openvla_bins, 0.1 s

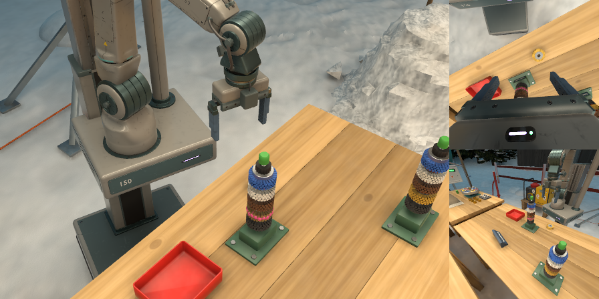R 32 -52 1017, 0 75 66, 87 -32 37, 110. Camera 869, 0 -75 -67

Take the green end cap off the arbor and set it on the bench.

128 123 117 128 128 128 236
